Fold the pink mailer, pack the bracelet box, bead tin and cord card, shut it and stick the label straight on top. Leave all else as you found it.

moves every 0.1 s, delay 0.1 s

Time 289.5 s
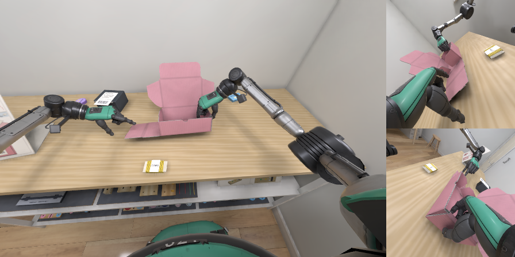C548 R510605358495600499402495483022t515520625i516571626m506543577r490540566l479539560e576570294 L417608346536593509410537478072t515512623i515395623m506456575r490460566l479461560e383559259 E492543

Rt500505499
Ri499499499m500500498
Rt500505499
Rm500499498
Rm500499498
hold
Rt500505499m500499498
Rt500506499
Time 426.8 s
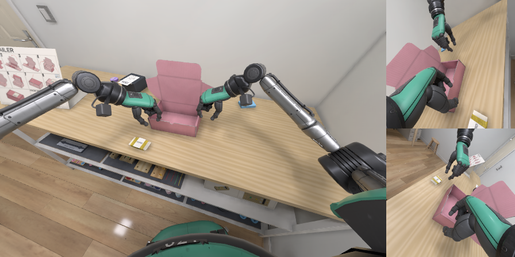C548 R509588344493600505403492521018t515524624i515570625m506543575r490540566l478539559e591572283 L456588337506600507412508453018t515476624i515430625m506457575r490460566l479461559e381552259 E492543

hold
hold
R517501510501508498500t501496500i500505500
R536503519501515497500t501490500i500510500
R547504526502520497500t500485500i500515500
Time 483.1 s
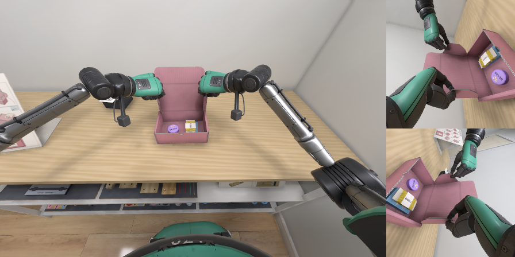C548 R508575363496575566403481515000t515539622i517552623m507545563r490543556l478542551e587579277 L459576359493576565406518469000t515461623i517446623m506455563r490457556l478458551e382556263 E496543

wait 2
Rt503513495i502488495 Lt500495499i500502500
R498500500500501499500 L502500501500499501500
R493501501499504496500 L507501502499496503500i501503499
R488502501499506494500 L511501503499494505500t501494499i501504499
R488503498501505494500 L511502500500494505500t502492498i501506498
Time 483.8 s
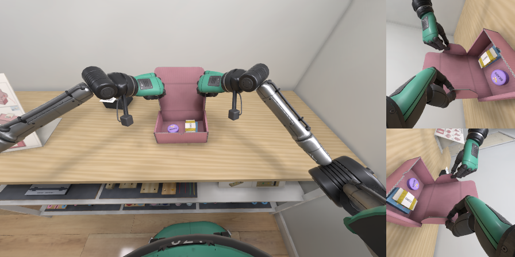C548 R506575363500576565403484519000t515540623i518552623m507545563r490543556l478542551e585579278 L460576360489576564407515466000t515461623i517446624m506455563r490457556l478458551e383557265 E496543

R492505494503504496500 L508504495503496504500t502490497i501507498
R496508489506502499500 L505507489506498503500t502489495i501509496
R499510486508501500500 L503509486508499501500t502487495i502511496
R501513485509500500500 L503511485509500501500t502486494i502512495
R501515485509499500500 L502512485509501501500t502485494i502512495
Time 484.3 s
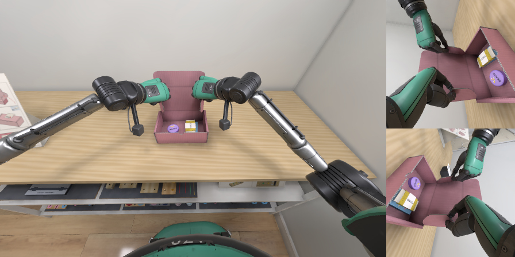C548 R504577359507569572403486522000t516540623i518553624m507545563r490543556l478542551e584581276 L463578356482569570408513462000t515460623i517447624m506455563r490457556l478458551e384560265 E496543

R502517485510499500500 L502514484510501501500t503484494i502513494
R503518486511499500500 L501515484511501501500
R504519487511498501500 L500516485511502501500
R504519488510496501500 L498516486511504501500
R506519490510494500500 L496516488511506501500
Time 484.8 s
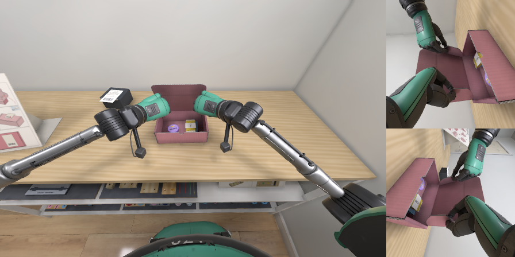C548 R505583351504555583403481517000t515540622i518553624m507545563r490543556l478542551e591586263 L463584349482555581407518468000t515460623i517447624m506455563r490457556l478458551e381565255 E496543

R507519491510493499500 L495515489510507501500
R508517493510492499500 L494513491509508502500
R508516494509492499500 L494512493508508502500
R508514496508493498500 L494511494508507503500
R507513497506494498500 L495509495506506503500
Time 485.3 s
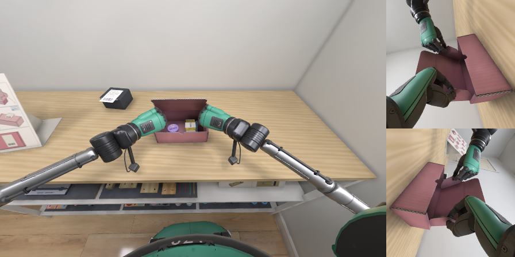C548 R508589347493540591402480501000t513541622i518553624m507545563r490543556l478542551e600584252 L461590344492541591403520483000t515460623i517447624m506455563r490457556l478458551e377567244 E496543

R504508499503496498500 L496505498
L498502500501501501500t502488496i501509496
Lt502494498i501504499
Lt502495498i500503499
Rt505512496i501487494
hold
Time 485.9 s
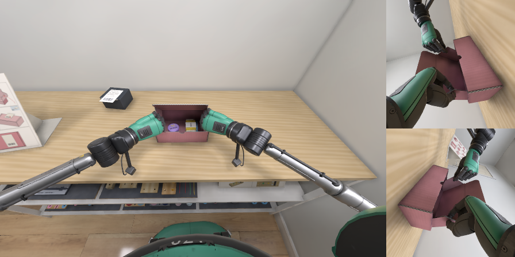C548 R509591346490536593402482496000t514541622i517553624m507545563r490543556l478542551e603581250 L460592343495537593402518488000t515461623i517447624m506455563r490457556l478458551e376567240 E496543

L501500501
L501501502
L501501502
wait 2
R500500500500500500500
hold
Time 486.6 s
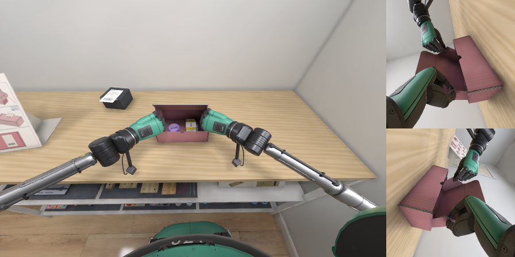C548 R509591346490536593402482496000t514541623i517553624m507545563r490543556l478542551e603581250 L460592343495537593402518488000t515461623i517447624m506455563r490457556l478458551e377568240 E496543

Rt506513496
hold
R500500500
hold
hold
hold
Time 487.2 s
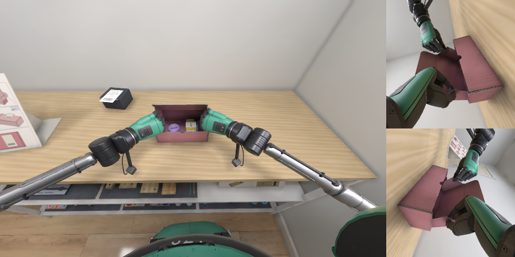C548 R509591346490536593402482496000t514541623i517553624m507545563r490543556l478542551e603581250 L460592343495537593402518488000t515461623i517447624m506455563r490457556l478458551e377568240 E496543

Rt506511495i502489495
Rt503505498i501495498
Rt500499500i500501500
hold
Rt500498500i500501500
Rt501498500i500502500
Rt500496500i499504500
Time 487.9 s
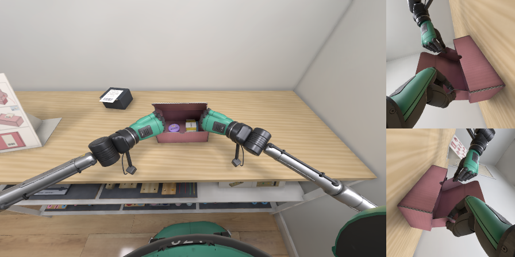C548 R509591346490536593402482496000t513538623i517555624m507545563r490543556l478542551e603581250 L460592343495537593402518488000t515461623i517447624m506455563r490457556l478458551e377567240 E496543

Rt501488501i499512501m500499505r500498503l501498502
Ri499511501m500499504r500499503l501498505
Rt501491501i499508501m500499508r500498506l500499504
Rm499500504r500499503l500499503
Ri500502500m499501504r500500502l500500502
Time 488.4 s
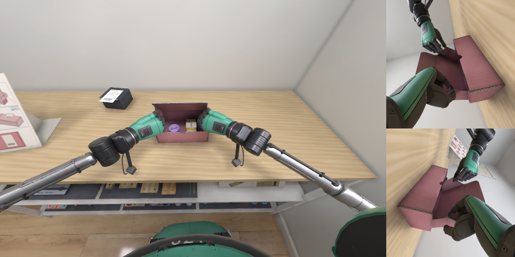C548 R509591346490536593402482496014t514526624i515567625m507543569r490541561l478540555e603581250 L460592343495537593402518488000t515461623i517447624m506455563r490457556l478458551e377567240 E496543

Ri500501500m500500502r500500502
Rm500500502l501500502
Rm500500502r500500502
Rm500500502r500500502l500500502 Lt503493498i501506498
Rm500500502r500500502l500500502 Lt503491497i501508497
Lt503489497i501509497
Rr500499501 Lt503487496i502511496
Rr500499501 Lt503485495i502512495
R501500500 Lt504484494i503514494
Lt504485494
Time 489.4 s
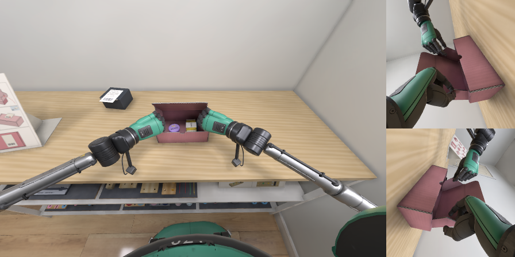C548 R509591346490536593402482496016t514525624i515569625m506544574r490540566l478539560e603581250 L460592343495537593402518488000t515460623i517447624m506455563r490457556l478458551e377567240 E496543

Lt504484494i502515493
hold
Lt503485494i502514494
Lt504489496i502509496
R501498499t501495500i500504500 Lt504486495i502512495
R501493494499501500500t501490500i500510500 Lt504484494i502514494
R502488489497501500500t501485500i500515500
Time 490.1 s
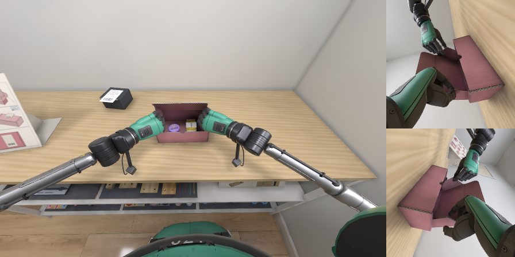C548 R509591346490536593402482496017t515524624i515570625m506544574r490540566l478539560e604581250 L460592343495537593402518488000t515460624i517447624m506455563r490457556l478458551e377567240 E496543

R501483486494503500500t500483500i500517500
R503482486490504500500t500482500i500517500 Lt504485494
R509482489485504500500t500482500i500514501 Lt503491497i501509497
R517485494482504500500t500484499i500515499 Lt503494498i501505498
R524489501480503501500t500489498i500511498
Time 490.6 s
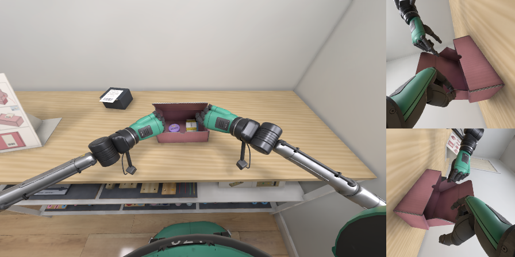C548 R511584340494548587402482503055t515499625i515595626m506544574r490540566l478539560e607577251 L460592343495537593402518488000t515460624i517447624m506455563r490457556l478458551e377567240 E496543

R527491505480503501500i500506498
R525487507481505502500
R518483506482507503500 Lt503492498i501506498
R510478504484510504500 Lt503490497i501508497
R504474504485513504500 Li501509497
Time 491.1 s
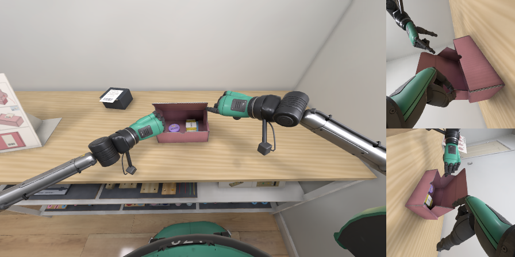C548 R523579340498574567403483517071t515488623i515605624m506544574r490540566l478539560e613563256 L460592343495537593402518488000t515461624i517447624m506455563r490457556l478458551e376567240 E496543

R502472504485514503500
R500472505486515503500
R496475506488515504500 Lt503493498i501506498
R490479507492516506500 Lt503491497i501507497
R481484508496517507500 Lt503489496i501509496
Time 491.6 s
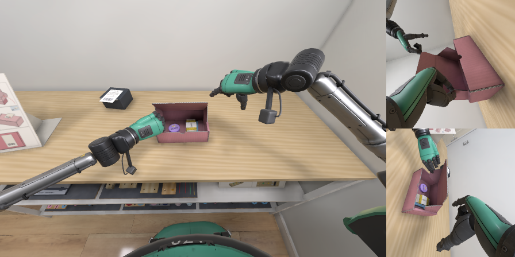C548 R524567342507588547411484543071t515488623i515606624m506544574r490540566l478539560e606564269 L460592343495537593402518488000t515460624i517447625m506455563r490457556l478458551e376567240 E496543

R474487509499518507500 Lt503487495i502511495
R469490509500518508500
R467491510500519508500 Lt503493498i501506498
R467491510500519509500 Lt503494498i501505498
R467491510499518509500 Lt503493498i501506498
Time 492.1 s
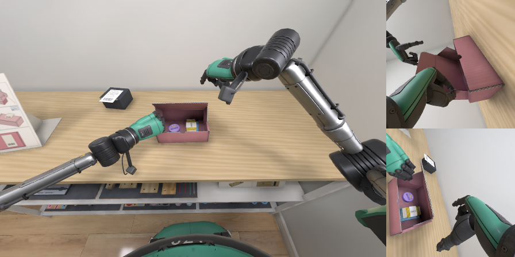C548 R512560346508591540431476568071t515488623i515606624m506544574r490540566l478539560e591567283 L460592343495537593402518488000t515460624i517447624m506455563r490457556l478458551e377567240 E496543

R468492510498517509500 Lt503494498i501505498
R468493510497518509500
R468495509496518509500 Lt503492497i501507497
R468499508495517509500 Lt503490497i501508497
R468502508494517509500 Lt503488496i501510496
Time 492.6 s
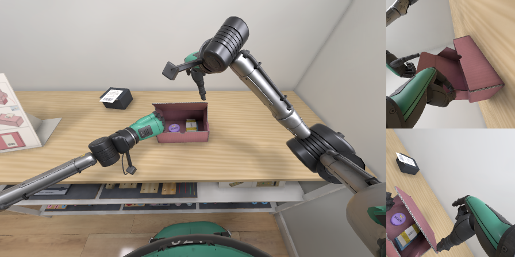C548 R495557351506594534460471587071t515488623i515606624m506544574r490540566l478539560e570567294 L460592343495537593402518488000t515461624i517447624m506455563r490457556l478458551e376567240 E496543

R468504507493517509500 Lt503486495i502512495
R467505507493517509500e467486510 Lt504485494i503514494
R471505506494515508500e477481510 Lt504488496i502510496
R484502504e488485507 Lt503493498i501506498
R495501501499503502500 Lt502491497i500509496
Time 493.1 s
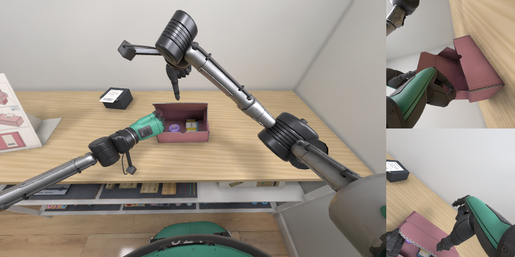C548 R479559354500598522490478597071t515488623i515606624m506544574r490540566l478539560e552562300 L460592343495537593402518488000t516460624i518447624m506455563r490457556l478458551e377567240 E496543

Lt503489496i501510496
Lt503487495i502512495
Lt503491497i501508497
Lt503490497
Lt503491497
Lt503494498i501505498
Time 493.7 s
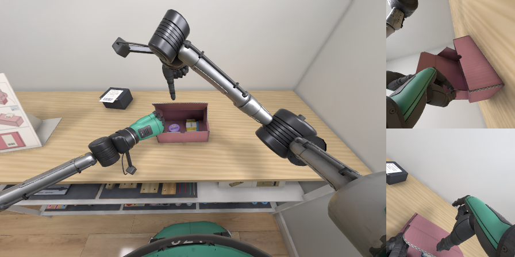C548 R478559354499598521493479598071t515488623i515606624m506544574r490540566l478539560e551561300 L460592343495537593402518488000t515460624i517447624m506455563r490457556l478458551e377567240 E496543

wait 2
Ri501500500m500500503
Ri502500500m499503518r500499508l500500502
Ri504500500m498522540r499507535l502497519
Ri505501500m498544544r495538554l498517543
Rm499553532r498562545l493553543
Rm500542512r499558520l490563523
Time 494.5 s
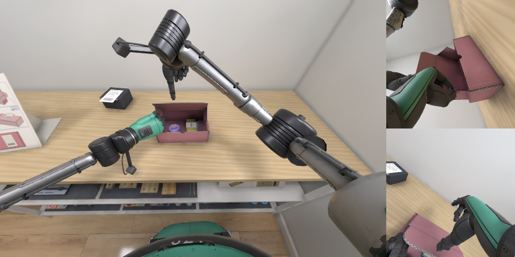C548 R478559354499598521493479598081t515488623i519605624m504562614r489547602l480537581e551561300 L460592343495537593402518488000t516461624i517447624m506455563r490457556l478458551e376567240 E496543

Rr500533501l495543502
Rm500510499r500513498l500518495
Rl502506497
Rl501505497
Rl500503498
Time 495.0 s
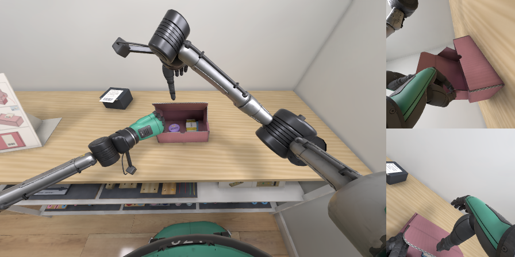C548 R478559354499598521493479598096t515488623i521606624m504606625r487606622l472601604e551561300 L460592343495537593402518488000t516461624i517447624m506455563r490457556l478458551e377567240 E496543

hold
hold
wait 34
R500506503e505496501
R500511505500499500500e509494502
R500514502e510498501
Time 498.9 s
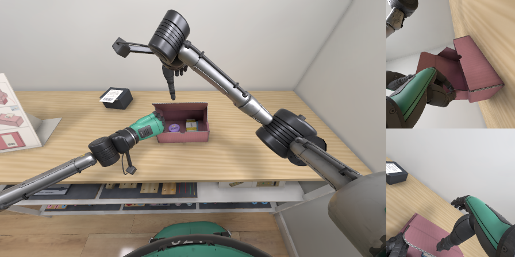C548 R478560354499598521493479598096t515488623i521606624m504606625r487607622l472603603e552561300 L460592343495537593402518488000t516461624i517447624m506455563r490457556l478458551e377567240 E496543

R500512497
R500508496 Lt502492497i501507497
Lt501493498i500505498
Li501505498
Rt500499500
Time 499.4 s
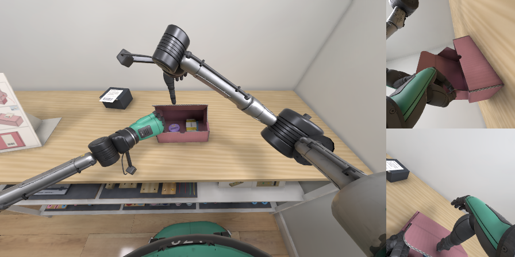C548 R477564354498598521493479598096t515488623i521606624m504606625r487607622l472603603e554561300 L460592343495537593402518488000t516461624i517447624m506455563r490457556l478458551e376567240 E496543

hold
hold
R500500499500500500500
hold
Lt501497499i500503499
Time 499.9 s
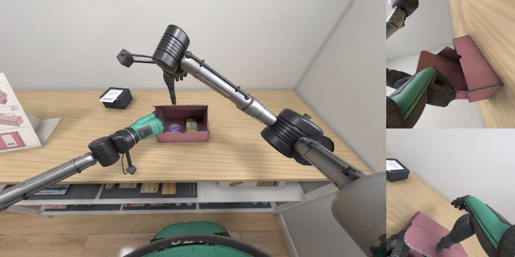C548 R477564354499598520493480598096t515489623i521606624m504606625r487607622l472603603e554561300 L460592343495537593402518488000t516461624i517447624m506455563r490457556l478458551e376567240 E496543

Rt500498499 Lt500501500i500501500
Li500499500
Rt501498499 Lt500501500i500498500
Lt500501500i500497500
Rt500499499 Lt500502500i499496500
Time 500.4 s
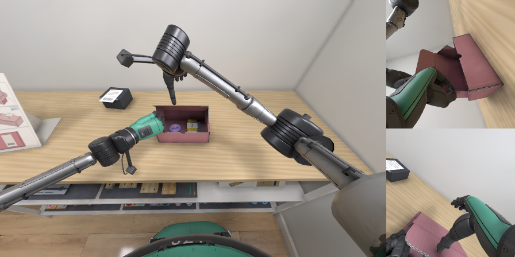C548 R477564354499598520492480598096t514487623i521606624m504606625r487607622l472603603e554561300 L460592343495537593402518488000t515463624i517446624m506455563r490457556l478458551e376567240 E496543

Rt501499500 Lt500510500i499490501m500502503r500502504l501502502
Lt500514499i499489501m500501504r500501503l500501502
Li499490501m500501508r500502506l500501504
Lt500505500l500501503
Rt501500500 Lt500500501m500499504l501502504
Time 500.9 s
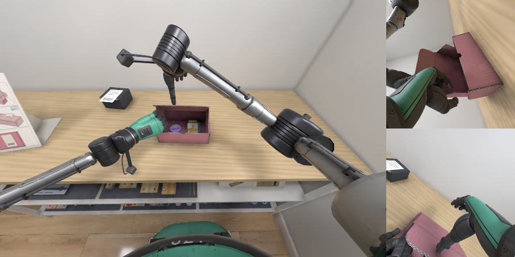C548 R477564354498598520493480598096t515487623i521606624m504606625r487607622l472603603e554561300 L460592343495537593402518488017t515477624i516433625m506457569r490459560l478459554e376567240 E496543

R500500500 Lm500500502r500500502l501502503
Lm500500502r500500502l501501504
Lt500499500m500500502r500500502l501500502
Lm500500502r500500502
Ll500500501
hold
Rt499500500 Lr500501501
hold
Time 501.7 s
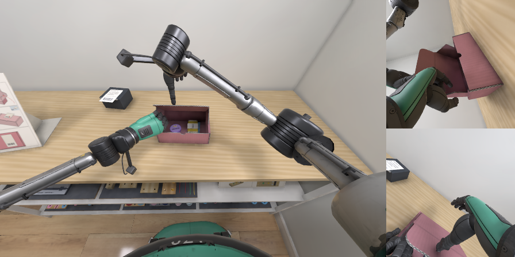C548 R477564354498598520493480598096t516487623i521606624m504606625r487607622l472603603e554561300 L460592343495537593402518488017t515476625i516431625m506457574r490459565l478461560e376567240 E496543

Rt499501500
hold
Rt500501500 L500499499
hold
Rt500501500
hold
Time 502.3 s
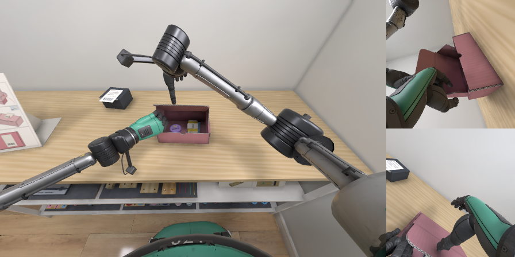C548 R477564354498598520493479598096t515490623i521606624m504606625r487607622l472603603e554561300 L460592343495537593402518488017t515476625i516431625m506457574r490460566l478461560e376567240 E496543

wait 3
Rt500501500
hold
L499497499
Rt501501500 L496490497
L495483494499500500500
Rt501501500 L495480491496501499500
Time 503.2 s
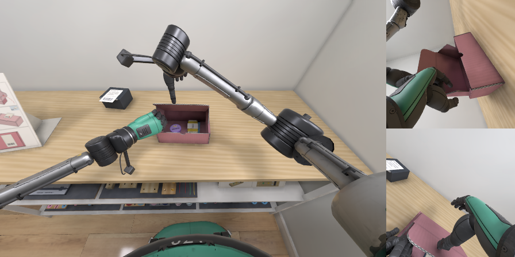C548 R477564354498598520493479598096t515492623i521606624m504606625r487607622l472603603e554561300 L459590342495537593402518488017t515476625i516431625m506457574r490460566l478461560e376566240 E496543

L495480489491502499500
L492482490487502499500
L486485493484501498500
L479490497482501498500
L474492500482500498500
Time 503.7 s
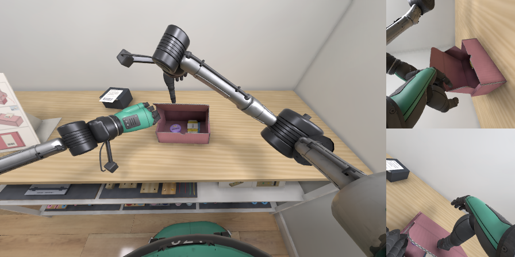C548 R477564354498598521493479598096t516493623i521606624m504606625r487607622l472603603e554561300 L454582337497554584403517486017t515476625i516431625m506457574r490460566l478461560e370550240 E496543

L471494503482499497500
L477495503484499497500
Rt500499500 L488497502
L497499500
hold
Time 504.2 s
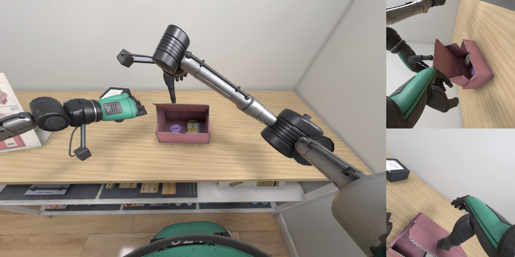C548 R477564354498598521493479598096t516493623i521606624m504606625r487607622l472603603e554561300 L444580338499572570403517481017t515476625i516431625m506457574r490460566l478461560e368540237 E496543

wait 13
Rt499499499
hold
Rt499499500
hold
hold
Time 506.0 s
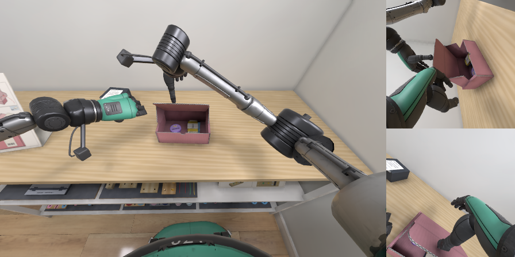C548 R477564354498598521493479598096t516493623i521606624m504606625r487607622l472603603e554561300 L444580338499572570403517481017t515476625i516431625m506457574r490460566l478461560e368540237 E496543

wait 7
Rt500499500
hold
hold
Rt500499499
hold
hold
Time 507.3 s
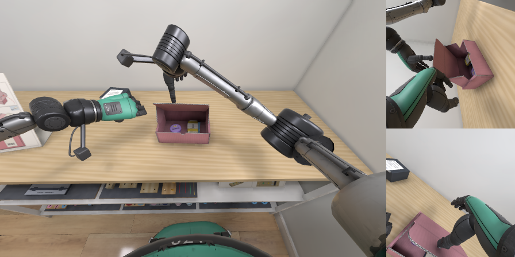C548 R477564354498598520493480598096t516493624i521606624m504606625r487607622l472603603e554561300 L444580338499572570403517481017t515476625i516431625m506457574r490460566l478461560e368540237 E496543

hold
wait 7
R502507493500502500500 L495500523492502501500
R504514487499504500500 L493500547485505502500
R505521484498504500500 L502500561481507502500
R504523485498504500500 L514503560481507503500
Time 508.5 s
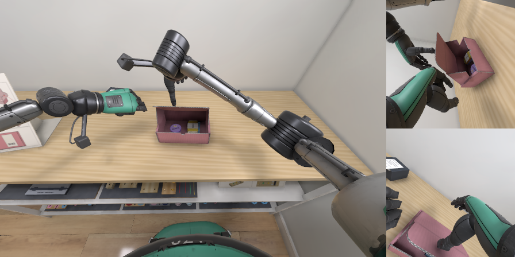C548 R478567352499598520495480598096t516493623i521606624m504606625r487607622l472603603e555563300 L442581346500578563403514482017t515476625i516431625m506457574r490460566l478461560e370543247 E496543

R503525484498503500500 L525505556481507503500e548505574
R502528484497501499500t499499500 L531505552481506503500e558498571
R501531485496500499500 L539506542482506503500e564493563
R501534486495500500500 L546508531482506503500
R500533489495500500500 L551509521483505504500
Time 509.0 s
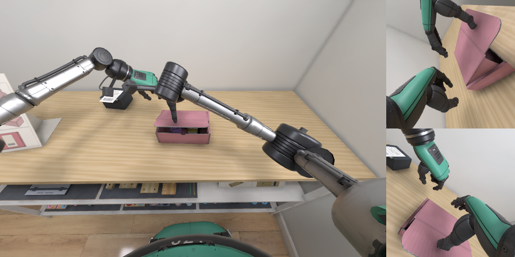C548 R479580344500599515499485599096t516493623i521606624m504606625r487607622l472603603e557570296 L454584372503594533401506491017t515476625i516431625m506457574r490460566l478461560e395545281 E496543

R500533492494500500500 L551510514484505503500
R500531495494500500500t498500500 L544515508487504503500
R500530496495500500500 L534520504491502502500
R500525498e505506495 L522526501495501502500
R500522499501500500500 L512529500
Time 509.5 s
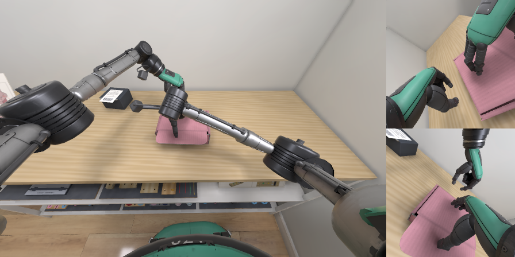C548 R479596339500600506499494600096t515493623i521606624m504606625r487607622l472603603e558577291 L476591377501600508400501499017t515476625i516431625m506457574r490460566l478461560e431542297 E496543

R500516500506500500500 L504522500
R500513499510499500500 L500510500
R500515500512500500500t501500500
R500515501512500500500
R500514503510500499500
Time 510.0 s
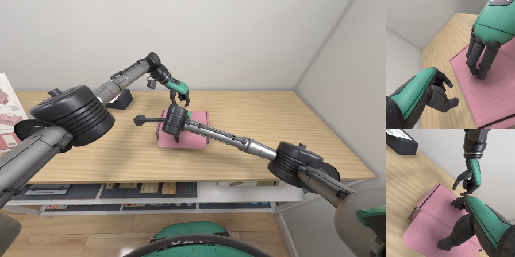C548 R479602340499599517499483599096t514492623i521606624m504606625r487607622l472603603e561579289 L480599377500600507400500499017t515476625i516431625m506457574r490460566l478461560e439544297 E496543

R501512503508500499500t502500500
R501507503503500500500
R501502502497500500500m500499501
R501493502493500500500
R500485501491500500500t502502500
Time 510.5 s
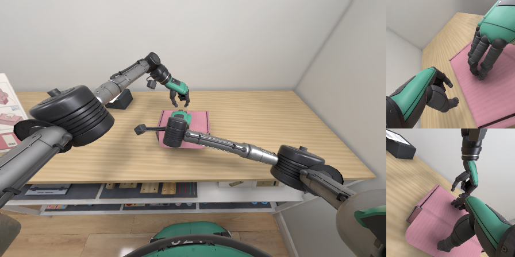C548 R479603340500597525499475597096t515490622i521606624m504608625r487607622l472603603e563580288 L480599377500600507400500499017t515476625i516431625m506457574r490460566l478461560e439544297 E496543

R500473501493500500500t502502501m500498501e493488510 L500500501
R499464500496500500500e493485512
R500458502m500500499
R500458504501500500500t499500500
R500461501t498497500
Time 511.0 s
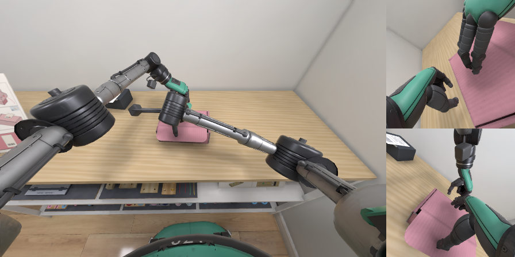C548 R479591340500599515499485599096t517492623i521606624m504606626r487607622l472603603e559575292 L480599377500600507400500499017t515476625i516431625m506457574r490460566l478461560e439544297 E496543

R499468492501500500500t498496499m500501500
R499482477501500500500t499497500
R499494465
R500502471e500504498
hold
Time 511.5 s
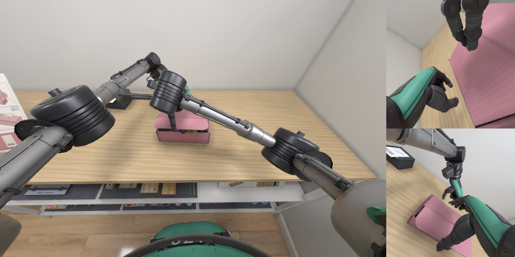C548 R479578333500598517499483598096t515488623i521606624m504607625r487607622l472603603e557572294 L480599377500600506400500499017t515476625i516431625m506457574r490460566l478461560e439544297 E496543

R500501498
hold
hold
R499506508 L497505498503500494500
R498513516500501500500 L494510495505500490500
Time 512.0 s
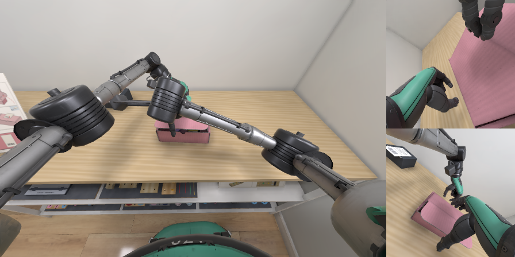C548 R479578330500598517499483598096t515488623i521606624m504607625r487607622l472603603e557572294 L480599377500600506400500499017t515476625i516431625m506457574r490460566l478461560e439544297 E496543

R497515520 L490514494505500489500
R497510517 L493511495504500491500
R500506513 L496506497503500495500
R502505510501500500500
R502506510
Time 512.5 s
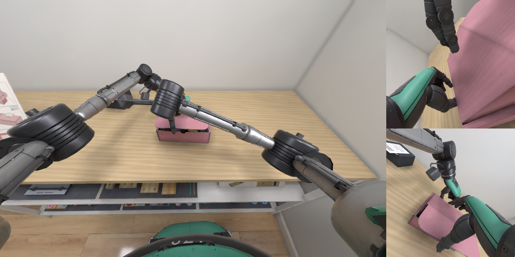C548 R478583337500599517500483599096t515486622i521606624m504607625r487607622l472603603e557573294 L478604375514598514401514500016t515475625i516431625m506457574r490460566l478461560e424553293 E496543

R501506509502500500500
R500504507t501507502
Rt501509503 Lt504499500
Rt501511504
Rt501512504 Lt505499500
